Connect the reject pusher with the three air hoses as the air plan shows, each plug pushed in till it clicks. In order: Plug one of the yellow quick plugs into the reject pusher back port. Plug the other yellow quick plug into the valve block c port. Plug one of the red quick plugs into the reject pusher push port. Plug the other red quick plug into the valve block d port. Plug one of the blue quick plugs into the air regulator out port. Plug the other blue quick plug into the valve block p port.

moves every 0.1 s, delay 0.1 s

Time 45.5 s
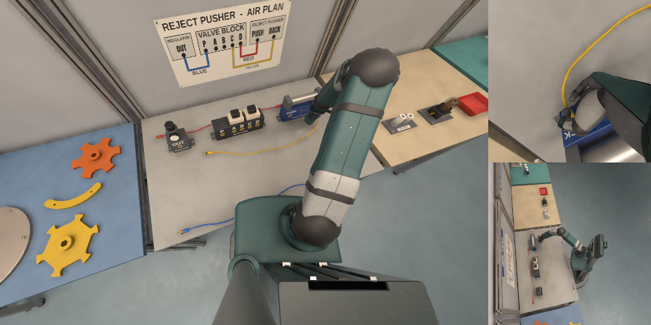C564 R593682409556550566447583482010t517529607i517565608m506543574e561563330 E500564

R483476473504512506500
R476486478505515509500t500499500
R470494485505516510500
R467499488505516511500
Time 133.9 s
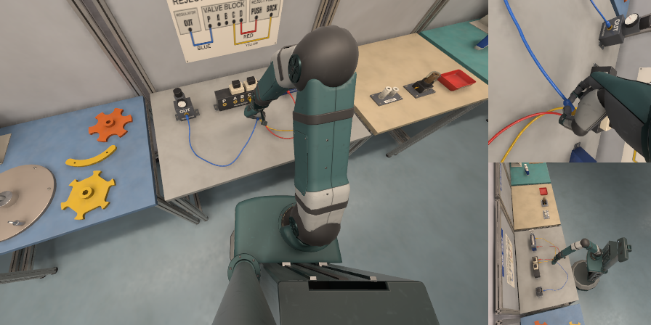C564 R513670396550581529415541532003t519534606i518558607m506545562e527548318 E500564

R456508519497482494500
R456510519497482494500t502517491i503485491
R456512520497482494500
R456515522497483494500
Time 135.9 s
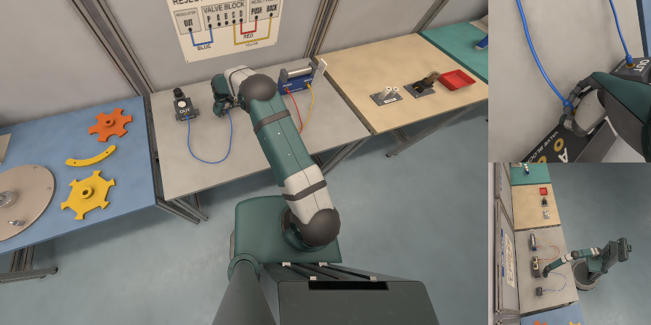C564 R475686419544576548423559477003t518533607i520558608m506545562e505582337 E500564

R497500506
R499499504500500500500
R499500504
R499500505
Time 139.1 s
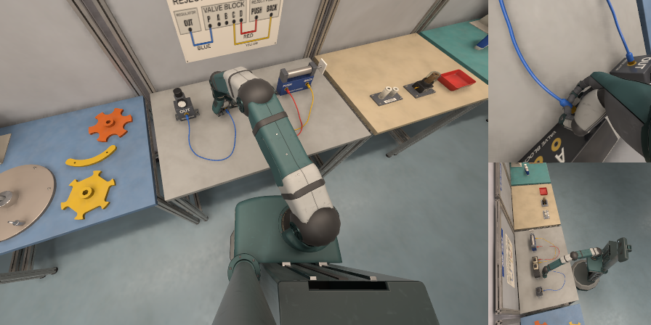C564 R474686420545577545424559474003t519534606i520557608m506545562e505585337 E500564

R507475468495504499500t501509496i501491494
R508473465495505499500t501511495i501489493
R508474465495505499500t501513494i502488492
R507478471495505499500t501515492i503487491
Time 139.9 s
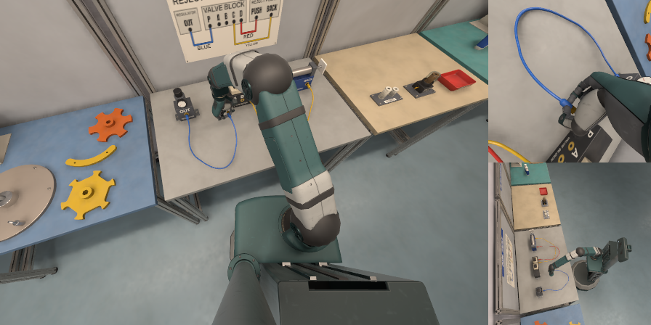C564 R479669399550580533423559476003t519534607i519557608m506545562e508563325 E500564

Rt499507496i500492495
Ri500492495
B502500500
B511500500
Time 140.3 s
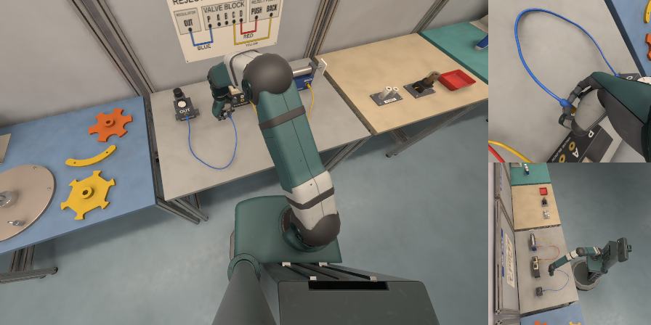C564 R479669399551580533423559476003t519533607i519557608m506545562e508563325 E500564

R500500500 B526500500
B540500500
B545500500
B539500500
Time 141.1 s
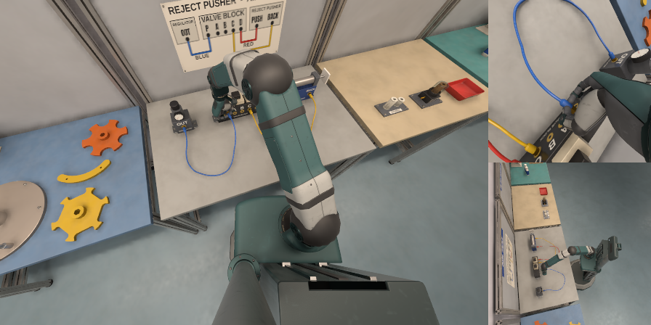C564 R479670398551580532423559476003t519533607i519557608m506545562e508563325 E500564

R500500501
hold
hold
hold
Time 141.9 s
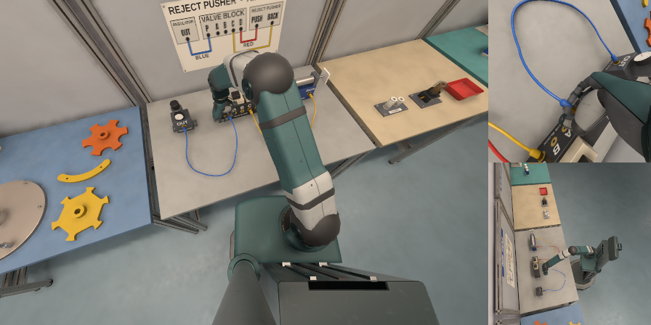C564 R480671394552580530423559476003t519533607i519557608m506545562e508561324 E500564

R489531505495505498500t500509496i501492495
R487525519497504499500t500508496
R489516521t500509496
R493509517499502500500t500511495i502490494
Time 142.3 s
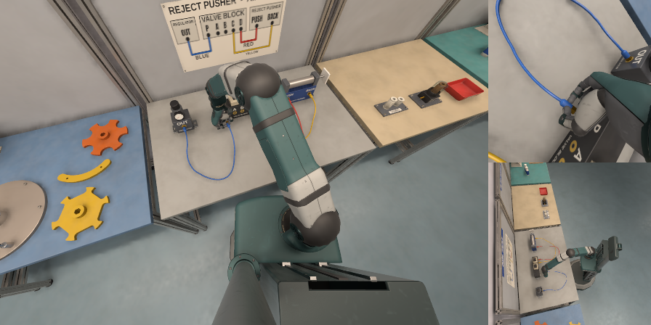C564 R476682394556580521423559478003t519533607i518557608m506545562e504572330 E500564

R496504510t500512494i502489493
R498502506
R499501504t500508496i502492495
hold
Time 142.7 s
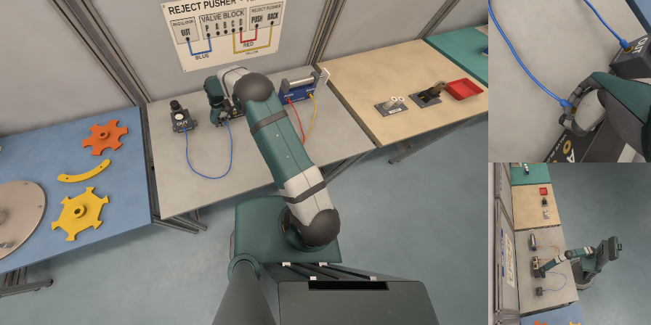C564 R474685399557580519423560479003t518533607i518557608m506545562e503578333 E500564

hold
hold
R501500497503502502500
R502501494506505504500
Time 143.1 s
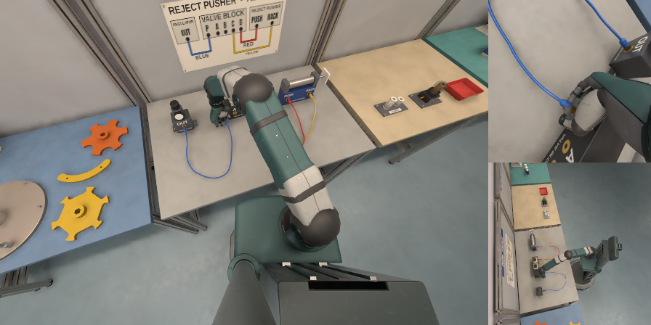C564 R474685400556580519422560479003t519533607i519557608m506545562e502579333 E500564

R504501490510508506500
R504501488512510508500
R505501487513511510500t500509496
R505502487513511510500t500511495i501490494
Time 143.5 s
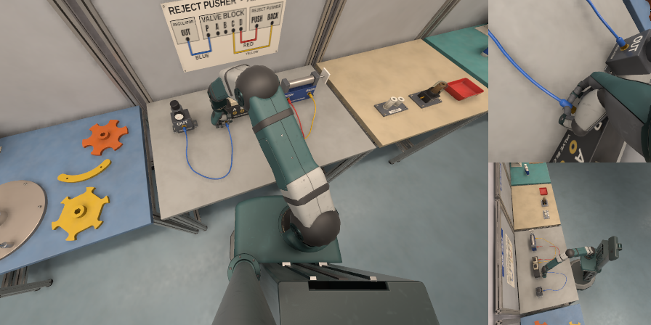C564 R475686396552582524416555494003t519533607i519557608m506545562e505570330 E500564

R505502487512511511500t500512494i502489493
R504502487512511511500t501514493i503487492
R504502487512510512500t501516491i502486490
R505503487511510512500t501517490i501484489
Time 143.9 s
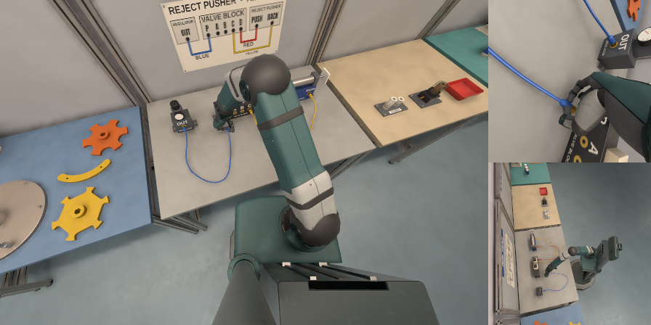C564 R477687392544584531410540517003t518534607i521557608m506545562e508562324 E500564

R505503488511509512500
R505504488511509513500
R505505487511509514500t501515492i502486491
R505507488510509514500t501513493i502488492
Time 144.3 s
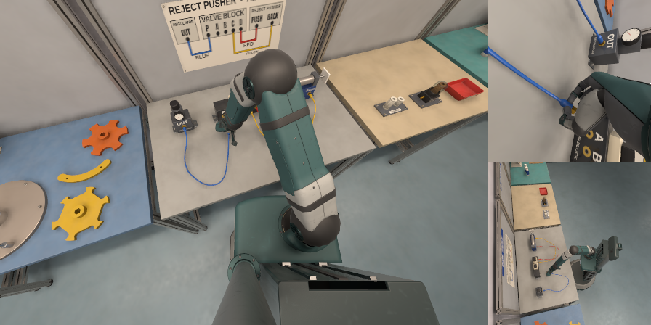C564 R478688387533586539408520534003t518534607i519557608m506545562e509559322 E500564

R504511490508506511500t501515492i502486491
R503515493506504507500t502516491i502485490
R502515497503502504500t502517490
R501512499t502513493i502488492
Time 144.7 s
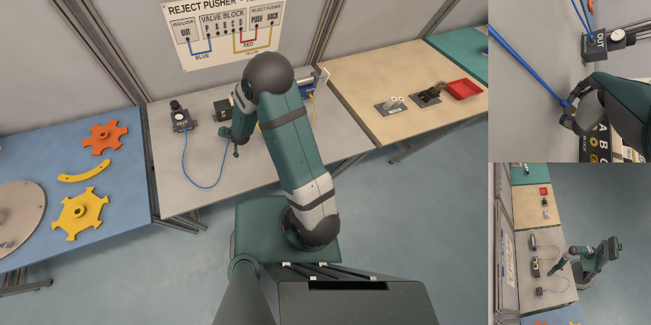C564 R479692383524585546410501544003t518534607i520557608m506545562e508561324 E500564

R501508500t501505498i500495498
Rt501499500i501500500
Rt501496502i501502500
Rt502494501i501505500
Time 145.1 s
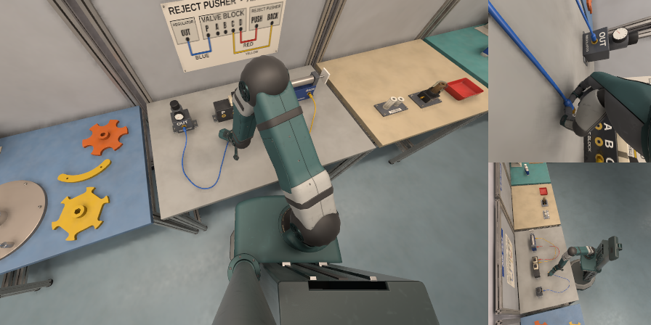C564 R479695383523585547411499545004t516533607i518558608m506545562e507564326 E500564

Rt501491501i499510500m500499505
Rt501491501i498511500m500498507
Rt501493501i498510501m500499508
Rt501495499i498506500m500500506
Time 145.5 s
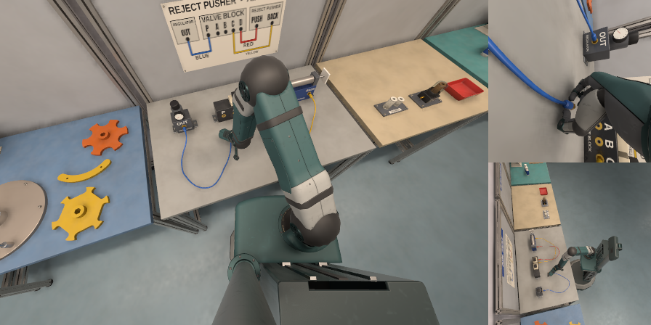C564 R479695383523585547411499545015t517526607i518567607m506544566e507564326 E500564

Rt501499500m500500505
Rt500504499i500496499m500500502
Rt501511497i502489497m500500498
Rt502516495i503484494
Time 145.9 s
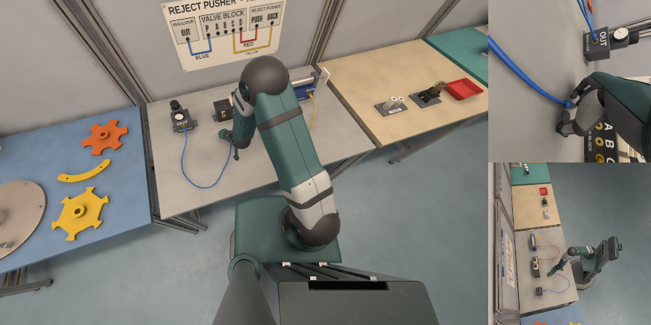C564 R480695383523585547411499545019t517523606i517571607m506543573e507564326 E500564

Rt501514495i502487495m500500497
Rt501507499i501494499m500500497
Rt500501501i500499501m500500497
Rt500496502i500502502m500500497
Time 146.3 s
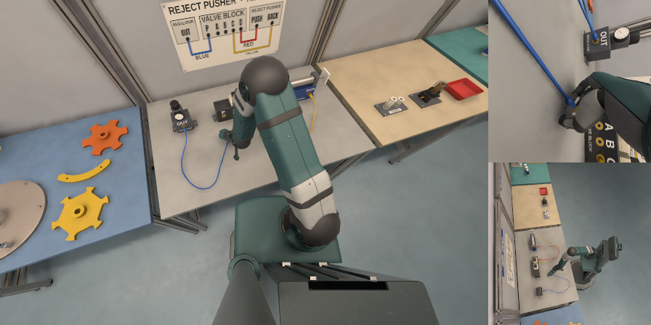C564 R480695383523585547411500545002t518535603i519561604m506544569e507564326 E500564

Rt499494502i499504502m500500497
Rt500497502i500501502m500501498
R500500498t500496501i499505501m500500501
R499501495499500500500i499504501m500500503
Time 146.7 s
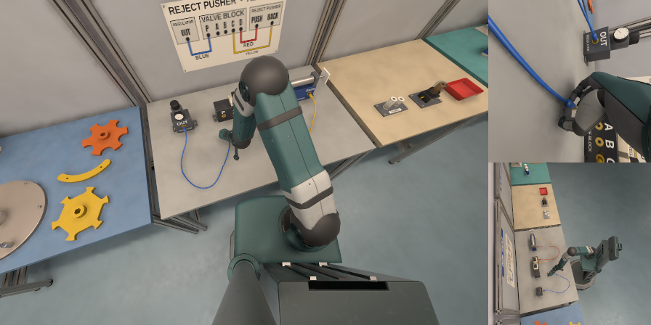C564 R479695383523585547411500545008t517531606i518563606m506544566e507564326 E500564

R498501495t501504499i500497500m500500504
R499501497499500500500t501510498i501491498m500500502
Rt501514495i502487495m500500499
Rt502515493i503486493m500500497
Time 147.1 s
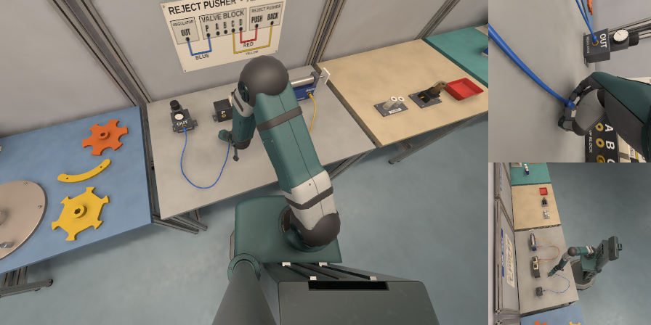C564 R479695381523586546410500544006t518533605i518562607m506544569e507564325 E500564

Rm500500497
Rt501512494i502487493m500500497
Rt500512494i501486493m500500497
Ri502485492m500501498
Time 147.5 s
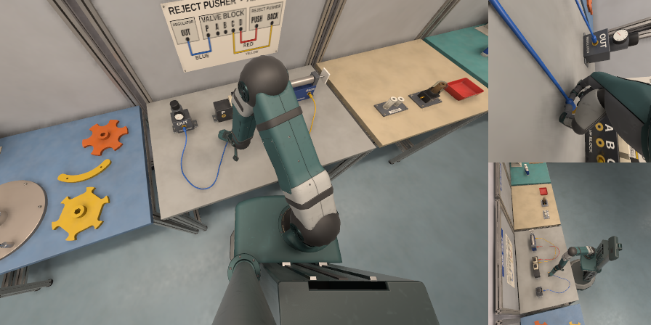C564 R479695381523586546410500545000t519537604i519560606m506544566e506563325 E500564

Rt500511495i502487494m500501498
R501500500t500512493i502486492
R500497499500500500500t501512493i501485491
R500490499t501511494i503487492
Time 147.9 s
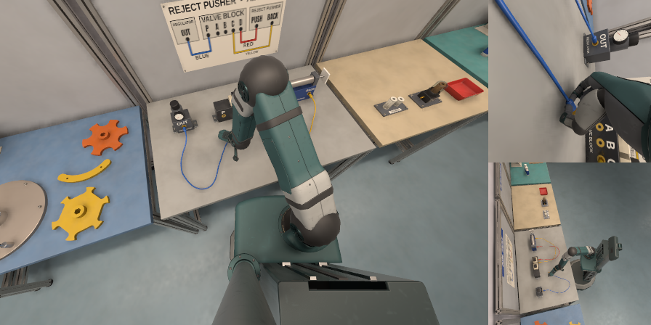C564 R479695381523586546410500545001t518537605i518560607m506545563e507563325 E500564

R501485499t500507497i501490495
R501485499500498498500t500503499i499494497m500501499
R500488501499495494500
R499491503498492490500
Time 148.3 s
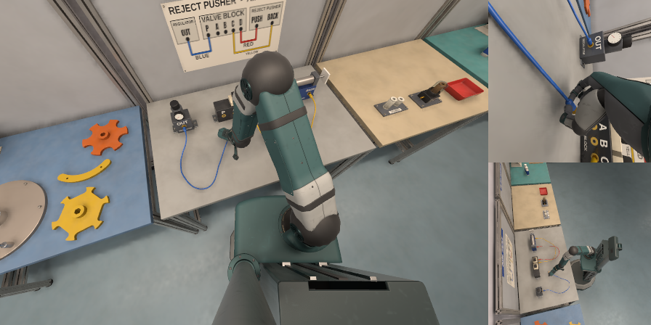C564 R479690381523586546410500544002t518536605i519560607m506545563e508559322 E500564

R499491504498490488500t500507497i501492496
R499491504498488487500
R499491504498487487500
R499492506497487487500
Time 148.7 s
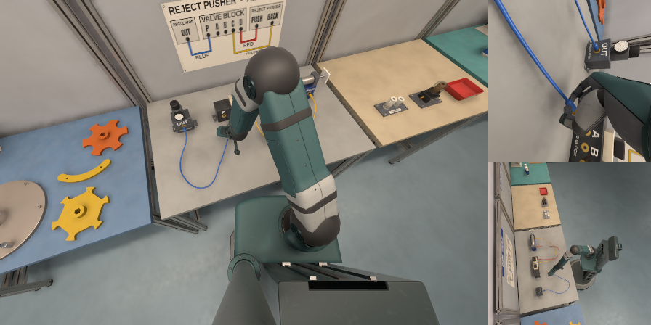C564 R479686382530583548406516531003t518535605i518560607m506546562e509556319 E500564

R499493507497487487500
R499494508497487488500
R498495508497487488500t501508497i502491496m500499501
R498496510496487488500t501507497i502492496
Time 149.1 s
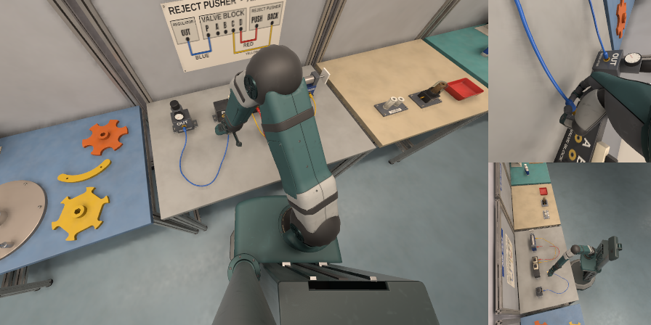C564 R479683385535578551407534512003t518535605i518560607m506546562e510555318 E500564

R498497512496486488500t501509496i502490495
R497500516496486489500t501507497i501492496
R495503521496486490500t501509496i501490495
R494506523496489491500t501511495i502489494
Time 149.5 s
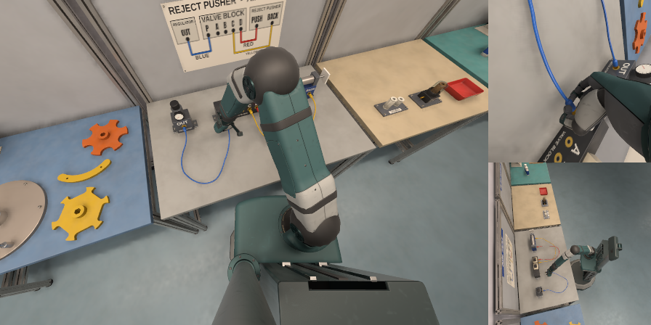C564 R478682390538575554413549492002t518535606i519559608m506545563e509557320 E500564

R494507521497492494500t501512494i503487493
R496506516499495497500t501514493i503486491
R497503510500497498500t501515492i501484490
R498501506500498499500t501513493i499486491
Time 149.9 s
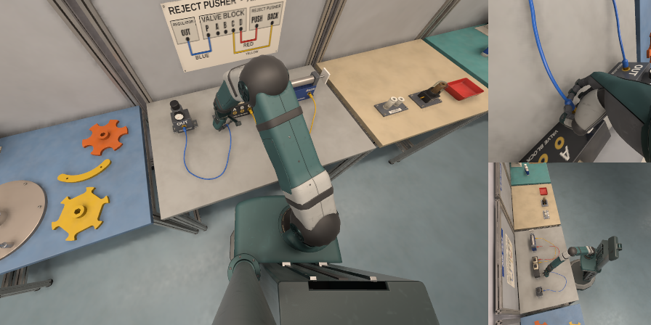C564 R475685398538574556420556479001t518536605i522559608m506545563e507564325 E500564

Rt501509496i500490494m500500499
R500501501t501505498i500493496
hold
hold
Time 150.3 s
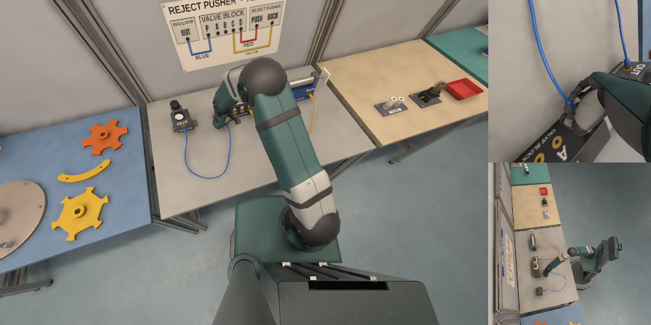C564 R475685399537574556421557478002t518536606i519559608m507545562e506565326 E500564

hold
R499500504499500500500
R498501508499501499500
R498501508
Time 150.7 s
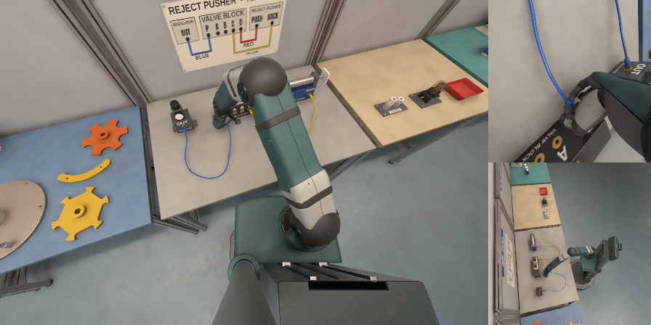C564 R475685400538574556421557478002t519535606i519559608m507545562e506565327 E500564

R498500506
R498500505500500500500
R499500505
R499500504
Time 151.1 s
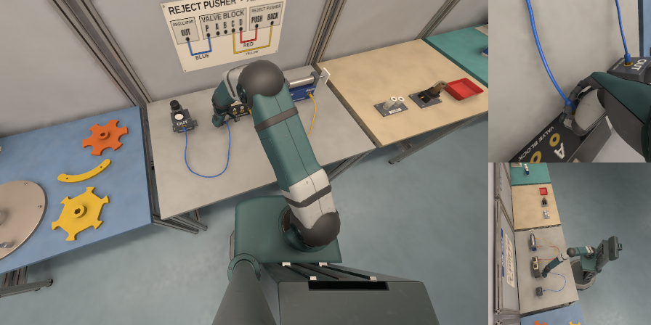C564 R474686403538574555421557478002t519535606i519559608m507545562e506568328 E500564

R499499504
R498499505
R498500505t500507497i500492495m500500501
R499500504t500509496i500490494
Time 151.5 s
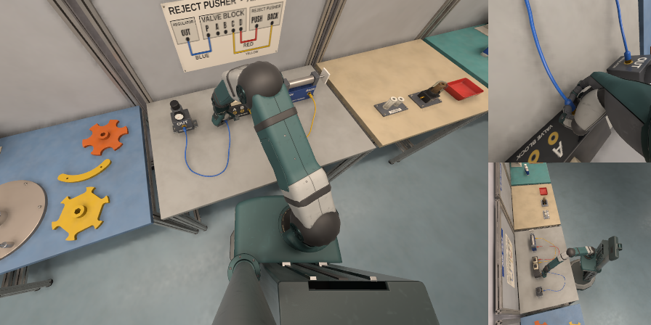C564 R473686404538574555421557477002t519535606i520559608m507545562e505569329 E500564

Rt500511495i501489493
Rt501512494i503487492
Rt501514493i503486491
Rt501511495i502489494
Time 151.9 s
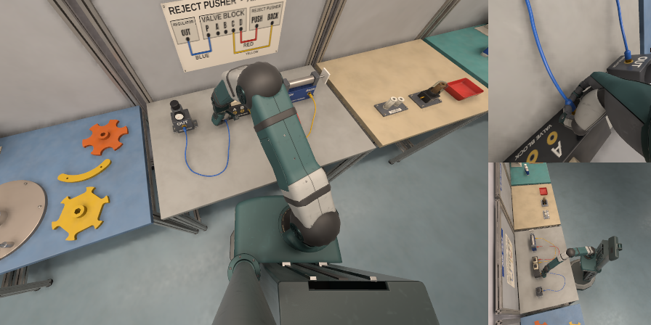C564 R473686405538574555421558477002t519536606i518559607m506545563e505569329 E500564

Rt500503499i499496498
R500500500t500498500i499501500
Rt500496501i500503500
R500500498499500500500
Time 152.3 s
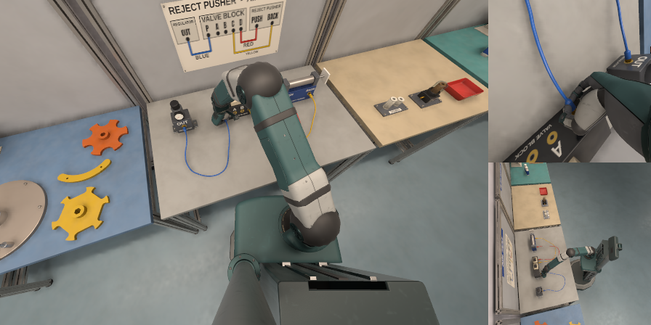C564 R473686405538574555421558477003t519535606i518560608m506545563e505569329 E500564

R502501489497499499500t500498500
R503501482496499498500i499501500m500500502
R503500485496499498500t499499500m500499505
Rm500500506
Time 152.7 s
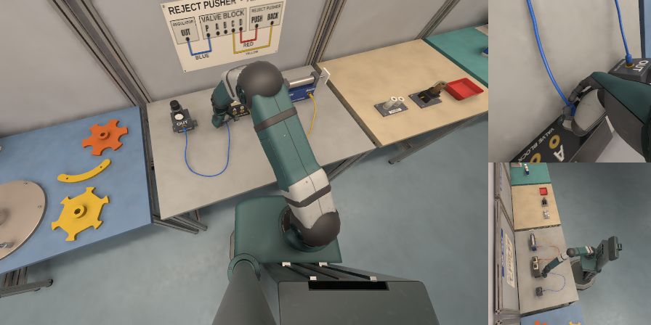C564 R474686401539575553422558475007t519532606i518563608m506545563e505568328 E500564

Rt499499500m500500506
Rt499505500i500495500m500499507
R500500499
Rt500504500i501495500
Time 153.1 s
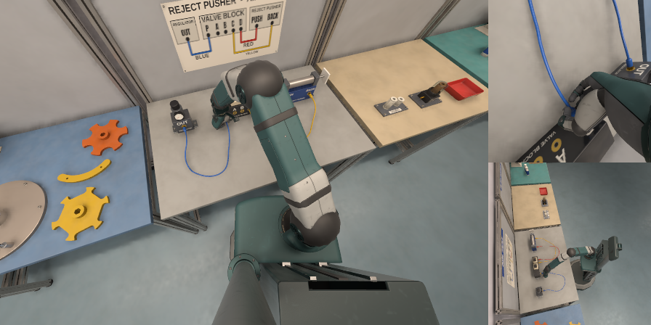C564 R474686400540576552423558474006t518532606i518562608m507544571e505567327 E500564

Ri501495500
Rt500501500i501495500
Rt500501500i500495500
Rt500502500i500495500
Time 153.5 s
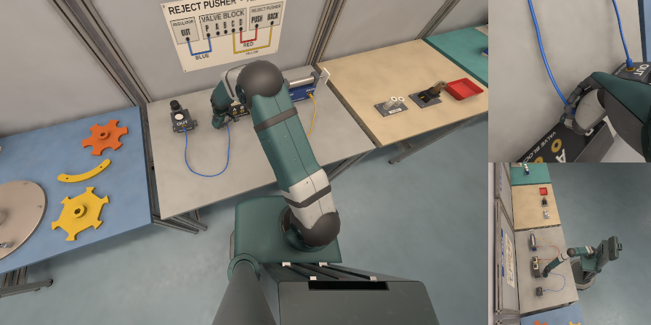C564 R474686399540576552423558474000t518536606i519555608m507543574e505567327 E500564

Rt500503500i501495499
R501500500t500504500i501495499
Rt500501499i500498499
Rt501508496i501492495m500500499
Rt502514491i503486490m500500497
Rt503519488i504483487
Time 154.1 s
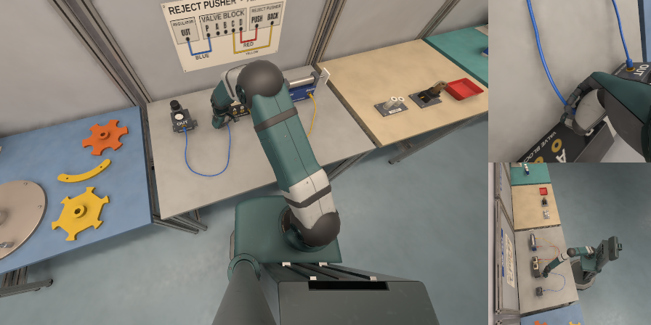C564 R474686399540576552423558474000t517537607i519553609m507543574e505567327 E500564

Ri504483487m500500497
R500500501m500500497
Rm500500497
R499499502m500500497
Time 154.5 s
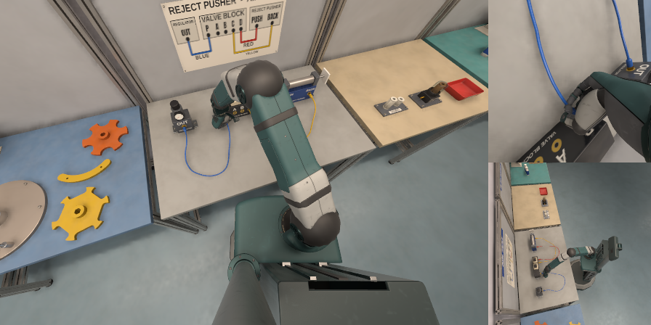C564 R474686399540576552423558474000t518537607i519552609m507543569e505567327 E500564

R499499505m500500497
R498499507m500500497
R497499510m500500497
R496498512
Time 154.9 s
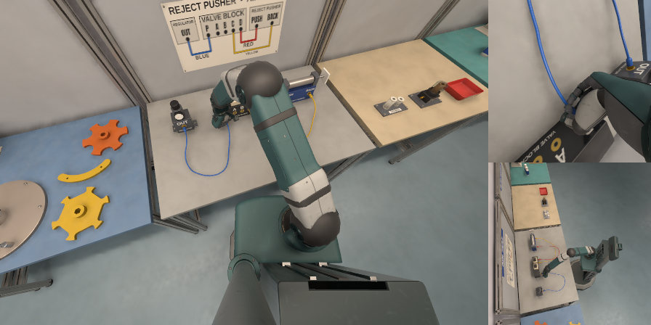C564 R474686401540576552423558474000t518537607i519552609m507543566e505568328 E500564

R496499512m500501498
R495499513t502516491i503485489
Rt502514492i503487491m500501499
Rt501512494i502488493m500501501
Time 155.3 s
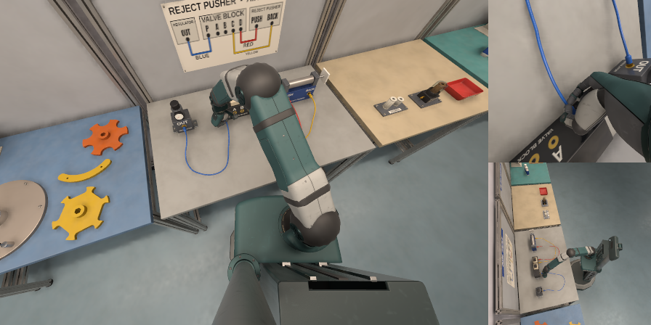C564 R473686403540576551423559473000t518537606i519552608m507544563e504569330 E500564

R498499505t501509496i502491495m500500502
R500499501t500506498i501494497m500500503
R501500498t500505498i501495497m500499503
R501500497t500506498i501494497m500499503
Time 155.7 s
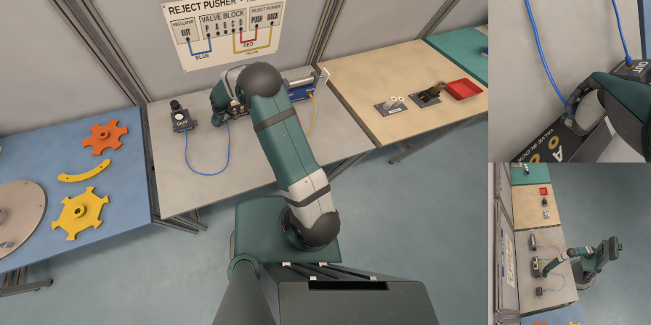C564 R473686402540576552423558474000t518536606i519552608m507544566e505569329 E500564

R501500498
Rt501507497i502493496
Rt501508496i502492495
Rm500501499
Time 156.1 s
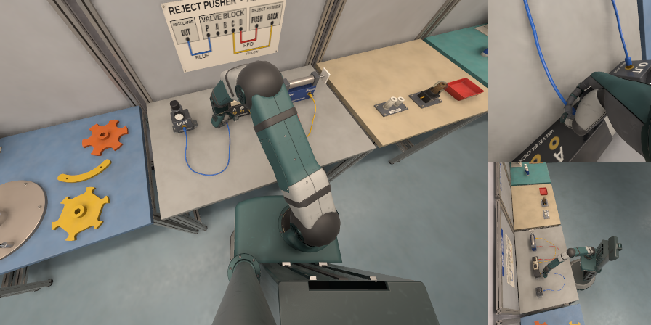C564 R474686401540576552423558474000t518537607i520552609m507543568e505568328 E500564

Rt500509495i499491494m500501498
hold
Rt499506497i497495496m500500501
Rt498501499i495503498m499499505
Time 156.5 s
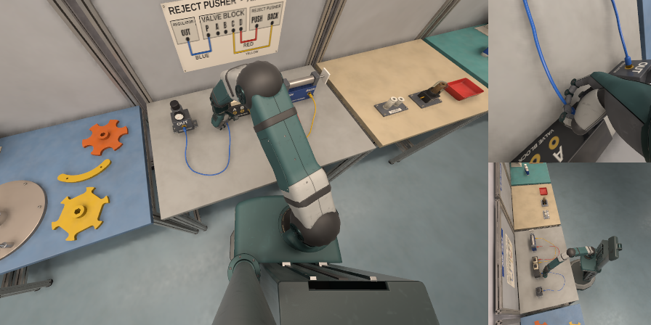C564 R474685401540576552423558474000t520536607i524551608m507544566e505568328 E500564

Rt498497499i495509499m499499507
Rt500496500i498509500
Rt500496500i498507500
Ri499503500m500500501
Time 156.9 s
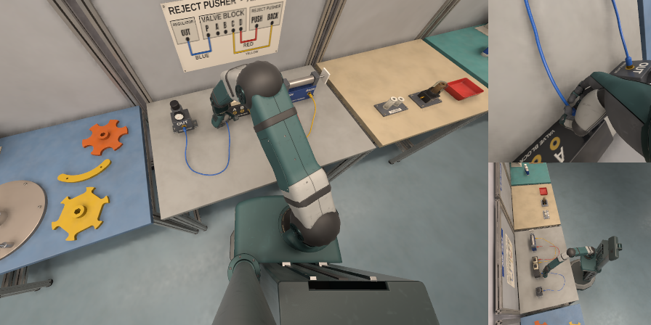C564 R474686401540576552423558474003t518534606i518560608m506543573e505568328 E500564

Rm500500501
R500498499t500496500i500504500
R498491493500499500500
R497481486500498500500
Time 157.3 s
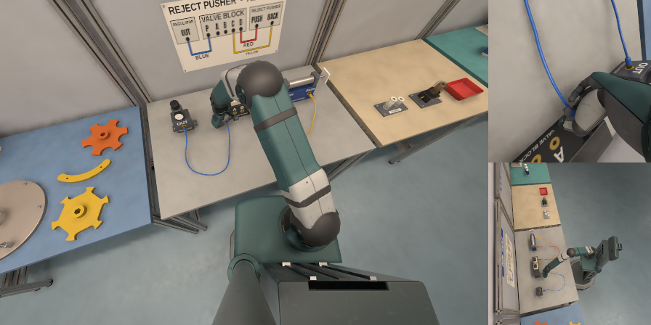C564 R474686401540576552423558474007t518531606i518563608m506543574e505568328 E500564

R501471477501499501500
R507465471502502503500t499494500i499506500
R514466468504507505500t498485503i498514501
R518470470505511508500t498487503
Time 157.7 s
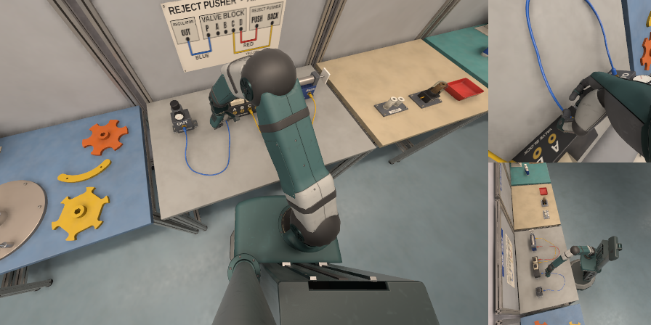C564 R475673391538575554421557476016t517526606i517569608m506543574e508557320 E500564

R519474473505514509500t499492501
R518477477505514510500
R517479478505514510500
R517480479505513510500
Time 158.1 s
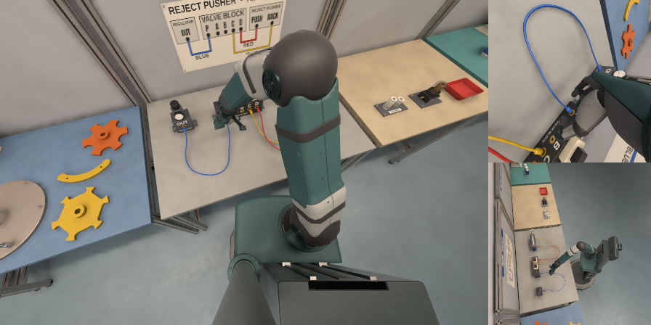C564 R482663380538576553412547495032t516515608i516579609m506543574e516544307 E500564

R514483482504511509500
R511487486503509507500
R508491491502506505500
R506494494501503503500
